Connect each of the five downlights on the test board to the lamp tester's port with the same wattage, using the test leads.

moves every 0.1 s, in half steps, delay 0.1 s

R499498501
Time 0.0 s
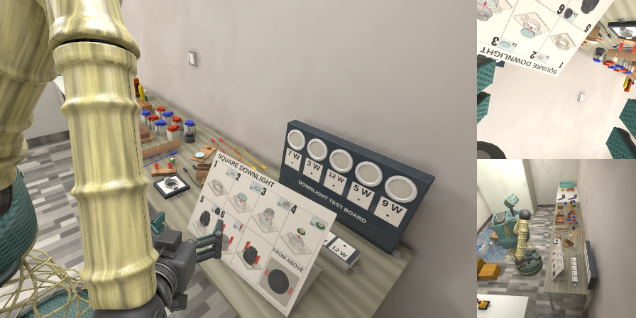C532 R480601337514528595401500514112e446486349

R499494501
R499482501e500484500
R500466500e501466499
R499454499e500456500
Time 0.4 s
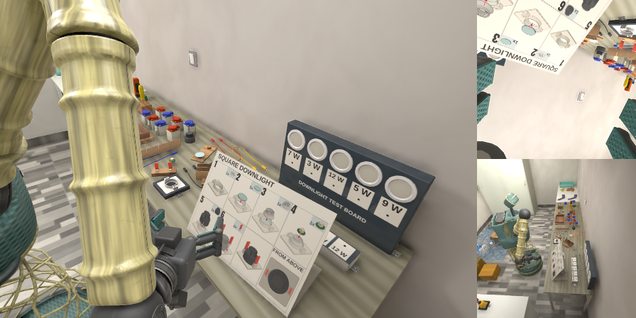C532 R480597337514528595401500514112e446482349

R497448500e494454503
R499452501e494454503
R499456501e499458501
R500460500e501460499
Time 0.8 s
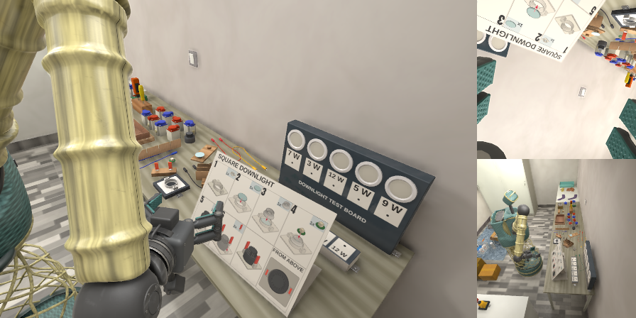C532 R480586337514528595401500514112e445472350

R500460500e501460499
R499462501e503460497
R497472500e510466496
R497486500e509482495
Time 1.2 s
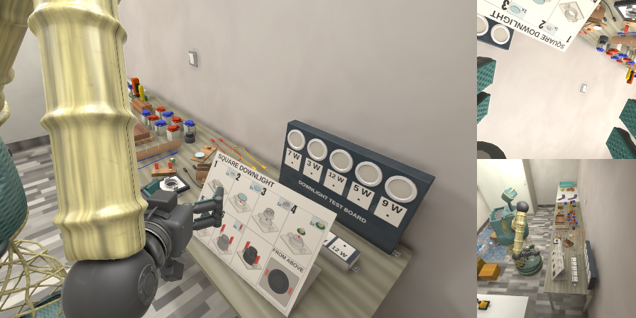C532 R479578337514528595401500514112e446464349

R500498500
hold
hold
hold
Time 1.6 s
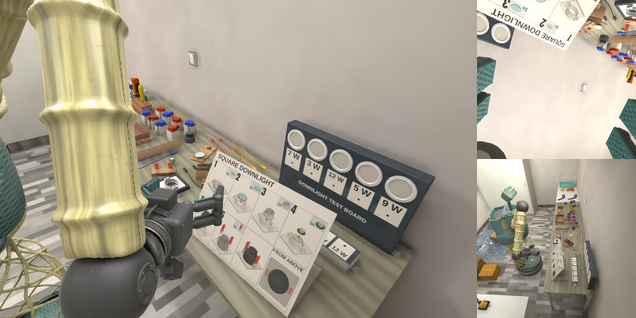C532 R480578337514528595401500514112e446463349

B501500499
B507500491
B518500476
R501500501 B530499459
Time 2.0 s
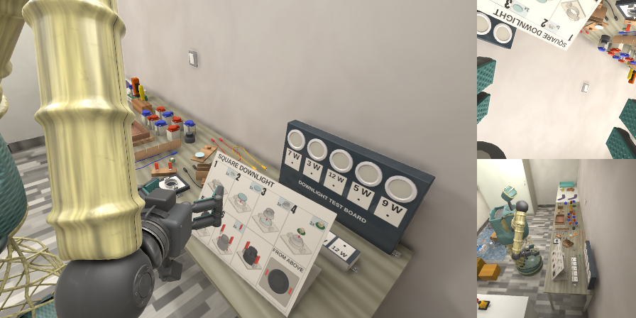C532 R480578335517528595402500518112e448463347

R501500501 B540498446
R501500499 B547497438
B551497434
B550497435
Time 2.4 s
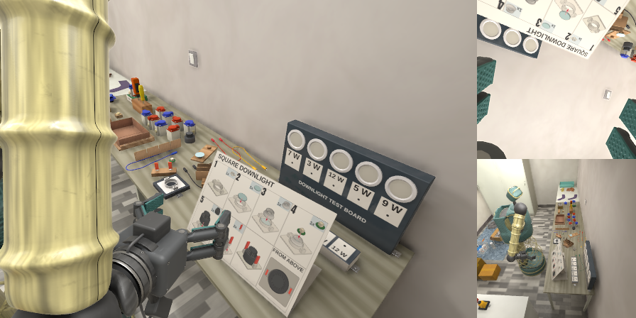C532 R485578319534528590406500535112e455463337

B546497440
B538498451
B527499467
B515500482
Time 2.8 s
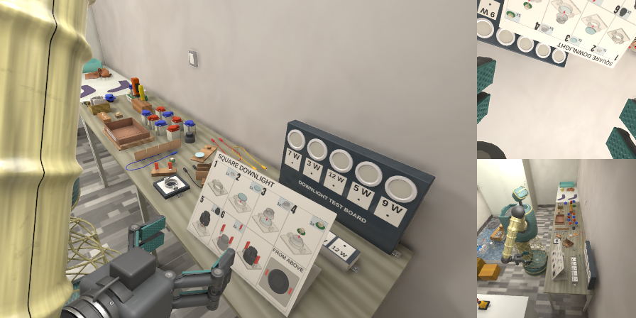C532 R487579306547528584413500549112e460463329

R496496504
R496496504
hold
R501500501
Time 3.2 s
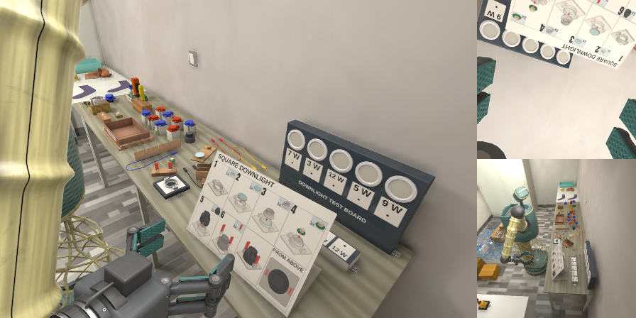C532 R487578306548528583413500550112e460463329

hold
hold
hold
hold
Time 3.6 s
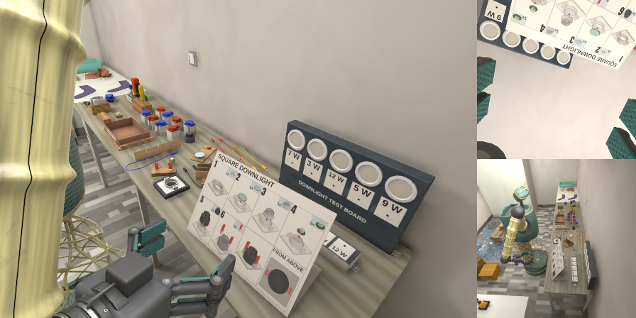C532 R487578306548528583413500550112e460463328

hold
hold
hold
R498500507499496499500
R498504518497490497500
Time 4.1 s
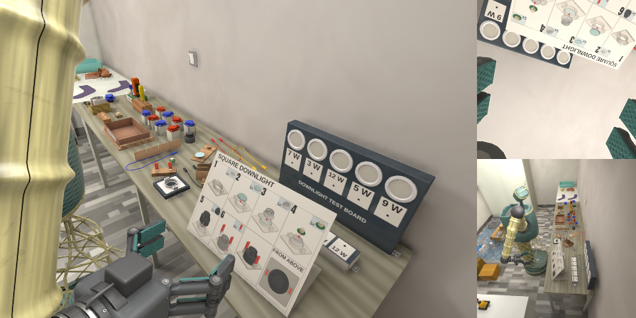C532 R487578306547528584413501549112e460463329

R499508531493482496500e496496504
R499512540490476493500e493494504
R496514548490468490500e491494505
R491516558489460485500e491492508
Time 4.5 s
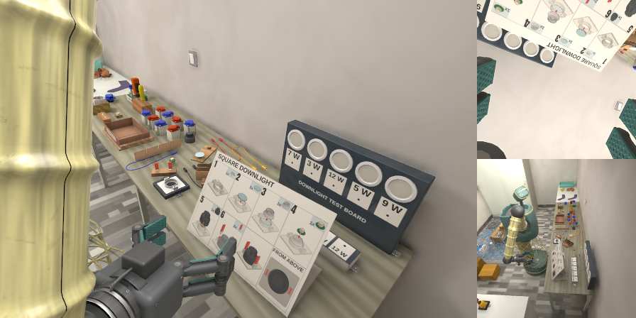C532 R487581314533531589406508532112e459462330

R488516563486454483500e491490511
R486518567485448478500e490488512
R482518569487440474500e488488514
R479518569487434468500e485486516
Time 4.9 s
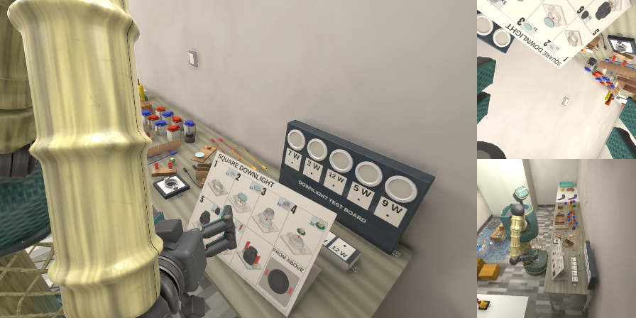C532 R484585329502536593404526492112e457460332

R478516567487428463500e481484518
R478516564489422459500e480482519
R481516556490418454500e479482522
R486516549495412450500e477482522
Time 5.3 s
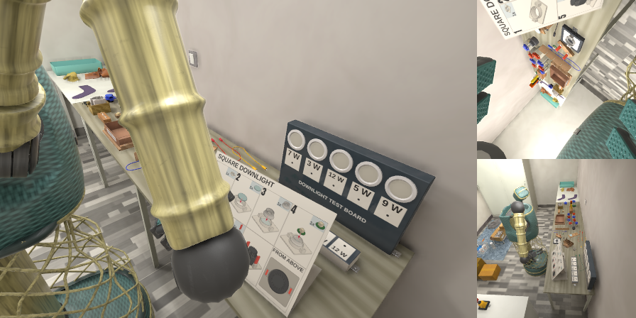C532 R479589342464549579437550440112e452456336

R494514544499406446500e475482520
R507510540500402445500e475480523
R517506542505400446500e474480525
R524504543509400448500e472482526
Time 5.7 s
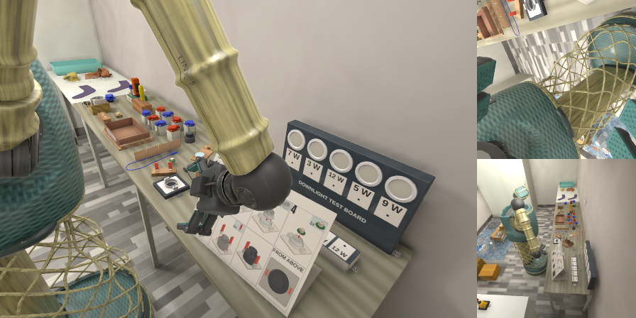C532 R481592351441568543516562423112e447452340

R531500548509398451500e469480529
R543498555507400452500
R561498566507406452500
R582498579506418451500e485490525
